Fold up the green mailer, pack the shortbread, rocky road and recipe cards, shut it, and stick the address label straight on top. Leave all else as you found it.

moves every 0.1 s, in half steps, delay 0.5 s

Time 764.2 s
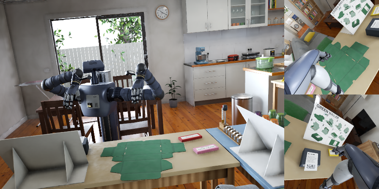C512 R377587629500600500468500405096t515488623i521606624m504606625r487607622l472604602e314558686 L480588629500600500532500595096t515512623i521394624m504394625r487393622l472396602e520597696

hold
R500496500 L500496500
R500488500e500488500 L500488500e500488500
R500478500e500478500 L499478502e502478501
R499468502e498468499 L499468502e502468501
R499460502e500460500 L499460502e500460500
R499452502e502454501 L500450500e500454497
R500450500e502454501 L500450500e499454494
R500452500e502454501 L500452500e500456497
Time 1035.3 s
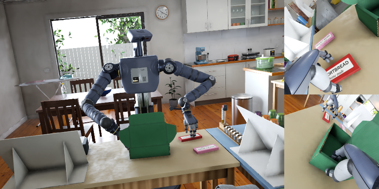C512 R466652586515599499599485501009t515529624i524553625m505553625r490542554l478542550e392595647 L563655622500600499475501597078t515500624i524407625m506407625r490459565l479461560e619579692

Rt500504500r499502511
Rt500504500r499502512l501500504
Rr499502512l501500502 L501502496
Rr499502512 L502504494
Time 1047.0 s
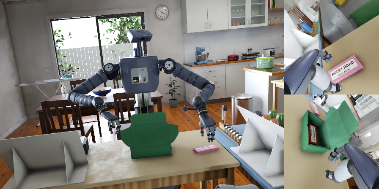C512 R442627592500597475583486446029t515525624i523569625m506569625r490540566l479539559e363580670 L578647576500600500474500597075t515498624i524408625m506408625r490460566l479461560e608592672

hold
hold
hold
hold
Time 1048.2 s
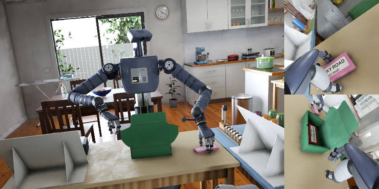C512 R442627592500597475583486446029t515525624i523569625m506569625r490540566l479539559e363580670 L577658575501600499474501597075t515498624i524408625m506408625r490460566l479461560e605595671

Li500505500m500505500
Lt500496500i500505500m500505500
Lt500496500i500505500m500505500
Lt500496500i500505500m500505500
Lt500496500i500505500m500505500
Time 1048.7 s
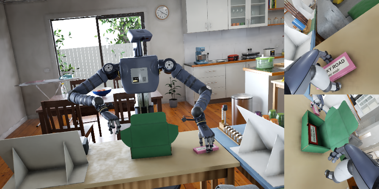C512 R442627592500597475583486446029t515525624i523569625m506569625r490540566l479539559e363580670 L577658575501600499474501597063t515492624i524415625m506414625r490460566l479461560e605595671

Lt500498500i500501500m500501500
Lt500491499i500503499m500503499r500500498l500500499
Lt501484498i499506499m500506498r500500497l500500497
Lt501482498i499508499m500508498l501500497
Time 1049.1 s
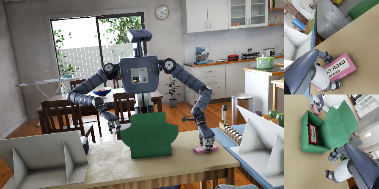C512 R442627592500597475583486446029t515525624i523569625m506569625r490540566l479539559e363580670 L577658575501600499474501597054t515488624i524420625m506419625r490460566l479461560e605595671

Lt501482497i499510499m500509498r500500497
Lr500500497l501499498
Lm500509498l500500498
Lr499500497l500500498
L500484500l500500498
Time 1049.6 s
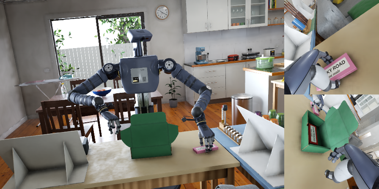C512 R442627592500597475583486446029t515525624i523569625m506569625r490540566l479539559e363580670 L577658575501600499474501597050t515486624i523421625m506421625r491460563l479461557e605595671

L498458499r500499497l500499498
L498430499
L500412500500502500500r500499498l500499498
L490408510
L472418529500504500500
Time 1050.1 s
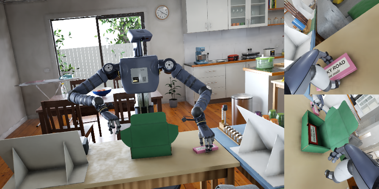C512 R442627592500597475583486446029t515525624i523569625m506569625r490540566l479539559e363580670 L577657575501600499474501597050t515486624i523422625m506421625r490460559l479460554e605595671

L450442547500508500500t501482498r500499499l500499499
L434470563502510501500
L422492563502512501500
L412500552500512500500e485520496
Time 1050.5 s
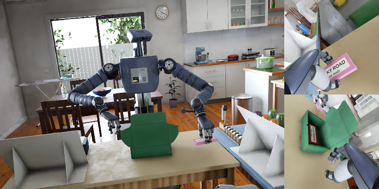C512 R442627592500597475583486446029t515525624i523569625m506569625r490540566l479539559e363580670 L577642575501600499475501597050t515486624i524421625m506421625r490459557l478459552e609590671

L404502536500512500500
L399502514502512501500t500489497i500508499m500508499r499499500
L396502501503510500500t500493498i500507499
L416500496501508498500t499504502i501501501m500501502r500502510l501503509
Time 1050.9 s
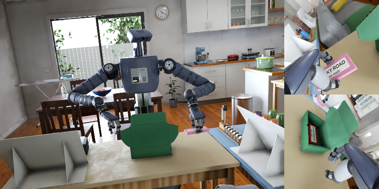C512 R442627592500597475583486446029t515525624i523569625m506569625r490540566l479539559e363580670 L565632586500600499481501598050t515486624i523422625m506421625r490458556l478458551e612586673

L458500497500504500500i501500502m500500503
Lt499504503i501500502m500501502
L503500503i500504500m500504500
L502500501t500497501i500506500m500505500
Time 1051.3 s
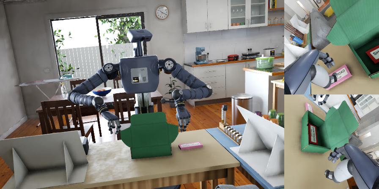C512 R442627592500597475583486446029t515525624i523569625m506569625r490540566l479539559e363580670 L543632593500600499490501599018t516466621i523434624m506433623r490457556l478458551e606594670

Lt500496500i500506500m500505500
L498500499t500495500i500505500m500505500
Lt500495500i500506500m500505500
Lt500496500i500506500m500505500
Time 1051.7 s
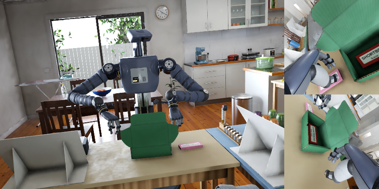C512 R442627592500597475583486446029t515525624i523569625m506569625r490540566l479539559e363580670 L535632592500600499492501600021t515471624i524435626m506435625r490460566l479461560e598600664

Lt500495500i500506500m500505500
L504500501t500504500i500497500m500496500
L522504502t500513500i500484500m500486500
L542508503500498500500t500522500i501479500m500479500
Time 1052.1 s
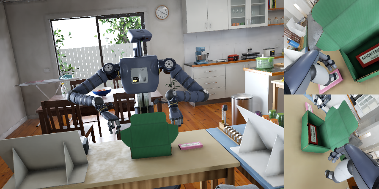C512 R442627592500597475583486446029t515525624i523569625m506569625r490540566l479539559e363580670 L535632592500600499492501600008t515465625i524443626m506442625r490460566l479461560e598600664

L552512503t500526499i500472499m500478500
L554512503500498500500t500524500i499475500m500476500
L553512501498496499500
L550512502
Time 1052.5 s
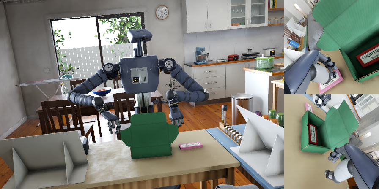C512 R442627592500597475583486446029t515525624i523569625m506569625r490540566l479539559e363580670 L537632592500600499492501600011t515467625i524442626m506439625r490460566l479461560e599599666

L552510503499498502500
L552510503
L552512503500498500500
L549510503500496500500
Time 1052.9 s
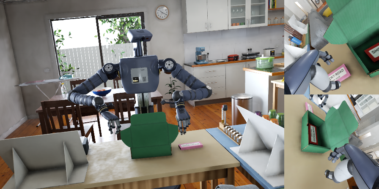C512 R442627592500597475583486446029t515525624i523569625m506569625r490540566l479539559e363580670 L547635593501600499490501600066t515494625i524412626m506413626r490460566l479461560e605595670

L530504501
hold
hold
hold
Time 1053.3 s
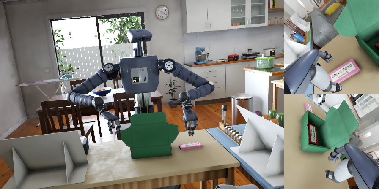C512 R442627592500597475583486446029t515525624i523569625m506569625r490540566l479539559e363580670 L559637593500600498489502599075t515498625i523409626m506408625r490460566l479461560e612588677

L478534490
L458568479
L465576482e458552485
L482566491
L494552498
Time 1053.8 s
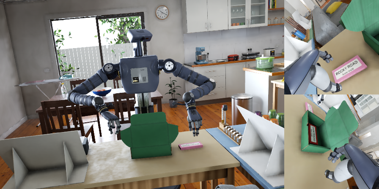C512 R442627592500597475583486446029t515525624i523569625m506569625r490540566l479539559e363580670 L564638593500600498487502599075t515498625i523409626m506408625r490460566l479461560e615584679

L499536502
L502518501
hold
hold
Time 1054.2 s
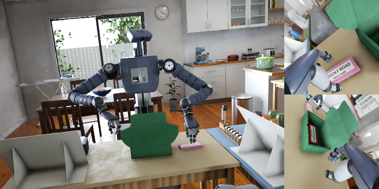C512 R442627592500597475583486446029t515525624i523569625m506569625r490540566l479539559e363580670 L558651590500600499487501599075t515498625i523409626m506408625r490460566l479461560e607595677

hold
Lt500497500i500501500m500504500
Li500502500m500505500
Lt500497500m500505500
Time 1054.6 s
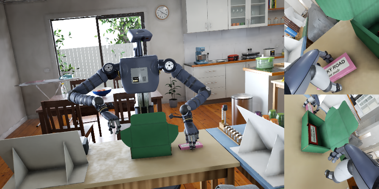C512 R442627592500597475583486446029t515525624i523569625m506569625r490540566l479539559e363580670 L557658590500600498487502599075t515498625i523409626m506408625r490460566l479461560e605597677

Lt500497500i500502500m500505500
Lt499497500i500502500m500505500
Lt499497500i501502500m500505500
Lt500497500i501502500m500505500
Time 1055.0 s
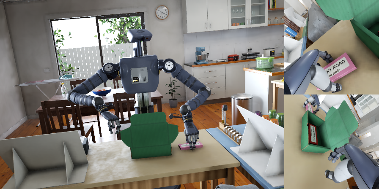C512 R442627592500597475583486446029t515525624i523569625m506569625r490540566l479539559e363580670 L557658590500600498487502599072t515497625i523409626m506410625r490460566l479461560e605597677

Lt500497500i500502500m500501500
Lt500497500i500503500m500499500
L499500502t500497500
Lt500497500i500503500
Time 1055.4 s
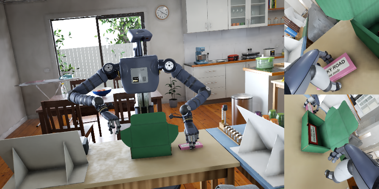C512 R442627592500597475583486446029t515525624i523569625m506569625r490540566l479539559e363580670 L557658590500600498487502599065t515494625i523412626m506416625r490460566l479461560e605597677

Lt500497500i500503500
Lt500496500
Li500504500
Lt500496500i500504500
Lt500501500i500504500
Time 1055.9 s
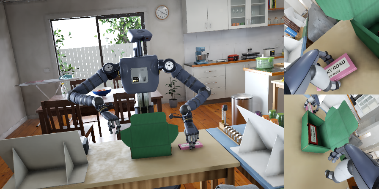C512 R442627592500597475583486446029t515525624i523569625m506569625r490540566l479539559e363580670 L557658590500600498487502599058t515489625i524415626m506417625r490460566l479461560e605597677

Lt500493499i500503499m500504499r500500499l500500499
Lt501484497i499507499m500508498r500500497l500500497
L500500500t502476495i499510498m500511497l501500497
Lm500510498r500500497
Lt502477496i499513499m500512498r500500497l501499497
Li499513499
Lr500500497l500500498
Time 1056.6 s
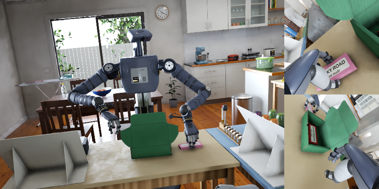C512 R442627592500597475583486446029t515525624i523569625m506569625r490540566l479539559e363580670 L557658590500600498487502599051t515485624i524419625m506419625r490460565l479461559e605597677

L500494500t501477495r500500497l500500498
L500472500
L500446500
L500424500r500499498l500499498
L497412500
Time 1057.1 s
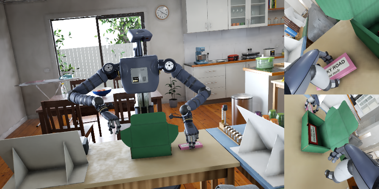C512 R442627592500597475583486446029t515525624i523569625m506569625r490540566l479539559e363580670 L557658590500600498487502599050t515484624i524420626m507420625r490460561l479460555e605597677

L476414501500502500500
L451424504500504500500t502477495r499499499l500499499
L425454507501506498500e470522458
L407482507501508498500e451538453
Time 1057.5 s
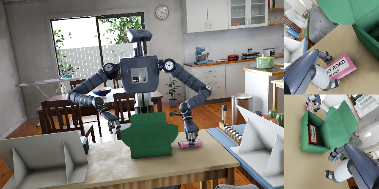C512 R442627592500597475583486446029t515525624i523569625m506569625r490540566l479539559e363580670 L557652590500600498487502599049t515484624i524420626m507420625r490460558l479460553e607595677

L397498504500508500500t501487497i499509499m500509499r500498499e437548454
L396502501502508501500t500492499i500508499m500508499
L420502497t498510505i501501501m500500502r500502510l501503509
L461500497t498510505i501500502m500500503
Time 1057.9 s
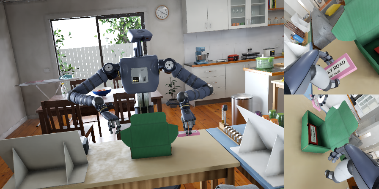C512 R442627592500597475583486446029t515525624i523569625m506569625r490540566l479539559e363580670 L552634591500600498489502599049t515484624i524420626m507420625r490459556l478459551e608592672

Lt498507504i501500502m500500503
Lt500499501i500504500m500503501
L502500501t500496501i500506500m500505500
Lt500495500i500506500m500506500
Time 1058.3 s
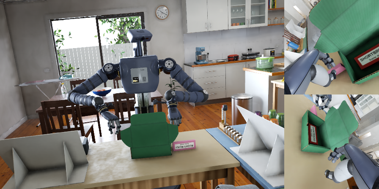C512 R442627592500597475583486446029t515525624i523569625m506569625r490540566l479539559e363580670 L528632592500600499495501600005t517457619i523438624m506437622r490457556l478458551e591603660

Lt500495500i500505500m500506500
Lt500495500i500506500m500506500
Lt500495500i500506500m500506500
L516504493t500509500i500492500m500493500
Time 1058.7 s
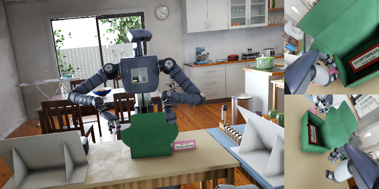C512 R442627592500597475583486446029t515525624i523569625m506569625r490540566l479539559e363580670 L525632591500600499495501600015t515467624i524437626m506436626r490460566l479461560e590604660

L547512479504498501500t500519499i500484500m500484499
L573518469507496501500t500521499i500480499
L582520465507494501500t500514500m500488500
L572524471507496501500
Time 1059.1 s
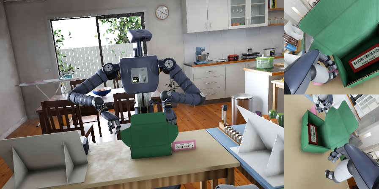C512 R442627592500597475583486446029t515525624i523569625m506569625r490540566l479539559e363580670 L525632591500600499495501600002t515461625i524444626m506443626r490460566l479461560e590604660

L553534478508498499500
L532540485508498499500i500499500
L515540491507498501500m500499500
L504540498507498501500
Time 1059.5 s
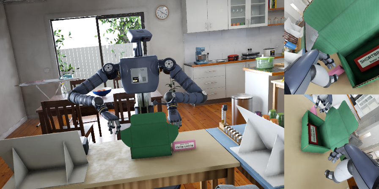C512 R442627592500597475583486446029t515525624i523569625m506569625r490540566l479539559e363580670 L537635586500600502493498600033t515478624i524429626m506430625r490460566l479461560e597599662

L500542500507500501500
L500532500507500501500
L500516500
hold
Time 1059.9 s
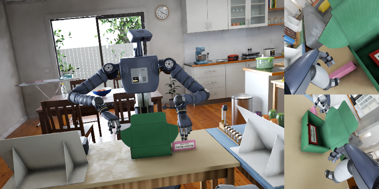C512 R442627592500597475583486446029t515525624i523569625m506569625r490540566l479539559e363580670 L546641582500600508491492599041t515482625i524426625m506426625r490460566l479461560e599598663

hold
hold
L499500502497500500500t500494500i500504500m500505500
L499500504
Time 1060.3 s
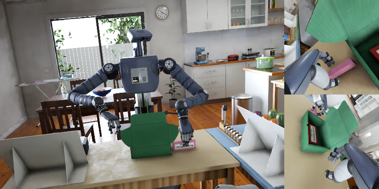C512 R442627592500597475583486446029t515525624i523569625m506569625r490540566l479539559e363580670 L547650582499599514491486599041t515482625i524425625m506425625r490460566l479461560e596600663

L499500504497500500500t500494500i500504500m500505500
L499500504t500495500i500504500m500505500
Lt500495500i500504500m500505500
Lt500495500i500504500m500505500
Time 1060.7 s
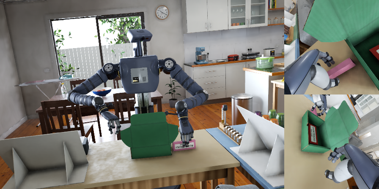C512 R442627592500597475583486446029t515525624i523569625m506569625r490540566l479539559e363580670 L547650582499599514491486599039t515480625i524426625m506426625r490460566l479461560e596600663

Lt500495500i500504500m500505500
L500500503498500499500t500495500i500504500m500505500
L498500509487500497500t500495500i500504500m500505500
L499500514474500497500t500495500i500504500m500503500
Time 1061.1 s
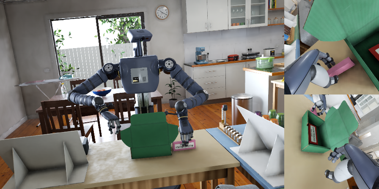C512 R442627592500597475583486446029t515525624i523569625m506569625r490540566l479539559e363580670 L547650583498599512491488599027t515474625i524431625m506432625r490460566l479461560e597600664

L499500520468500498500t500499499i500504500m500500499e519500546
L498500522466500498500i500505500m500500499
L498502522464500497500t500494498i499501499m500504498
L498504519463500496500t501488497i499502499m499506498r500500498l500499498
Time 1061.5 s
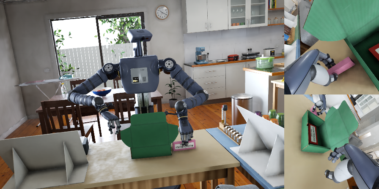C512 R442627592500597475583486446029t515525624i523569625m506569625r490540566l479539559e363580670 L547650584500600508491492599015t515468625i524437625m507438626r490460566l479461560e597601666

L498506519463500496500t501483495i499504498m499508497r500500497l501500497
L498506519464500497500l501500497
L498508519464500497500t502486496i499506498r500500497l501500497
L499510517463500496500r500500497e479522558
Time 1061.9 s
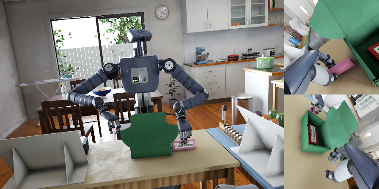C512 R442627592500597475583486446029t515525624i523569625m506569625r490540566l479539559e363580670 L546650587501598483491518598014t515468624i524440626m507439625r490460566l479461560e601602677

L499510517463500496500l500500498e473522556
L499512517463500498500t501487496r500499497l500500498e469524552
L500514516463498498500e466522542
L500514513465498495500m500508497r500499497l500499498
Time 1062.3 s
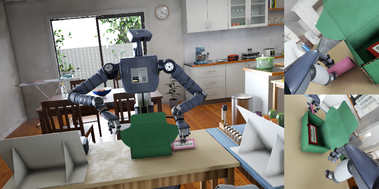C512 R442627592500597475583486446029t515525624i523569625m506569625r490540566l479539559e363580670 L546651590504590456492544589011t515465624i524439625m506439625r490460563l479461556e598606690

L499510507480500497500
L499506502493500499500
Lr500499499l500499499
hold
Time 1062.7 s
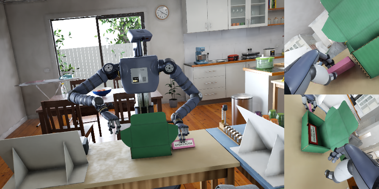C512 R442627592500597475583486446029t515525624i523569625m506569625r490540566l479539559e363580670 L546653593506574433493568573011t515465624i523439625m506439625r490459559l479461554e593611702

Lt501490497i499504499m500506498
L502502501t500497499i500501499m500502499
L500504503t500501500i500499500m500499500r500501500l500501501
L499506504504500501500t500502500i500498500m500498500
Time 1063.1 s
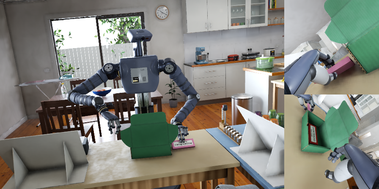C512 R442627592500597475583486446029t515525624i523569625m506569625r490540566l479539559e363580670 L546654594507567426494574566011t515465624i523439625m506439625r490459557l478460552e590612703

L501504506509500502500t500502500i500496500m500496500
L501500506514500501500t500503500i500495500m500496500
L499498507522500502500t500513499i500488500m500489500r500500503l501501503
L500496510526500503500t500523498i500481500m500482500r500501504l501501504
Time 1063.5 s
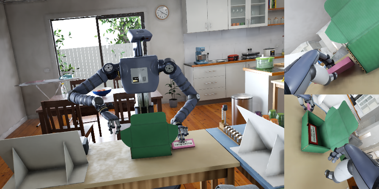C512 R442627592500597475583486446029t515525624i523569625m506569625r490540566l479539559e363580670 L546654594507567426494574567014t515467625i523438625m507439625r490458557l478459552e590612703

L500494510529500503500t500533497i500476500m500479500r500499505l501500503
L499488507533500503500t500532497i500483500m500482500r500500505l500500502
L499484504536500503500t500529497i500492500r500500504l500500502
L501474498534500502500t501519497r500501503
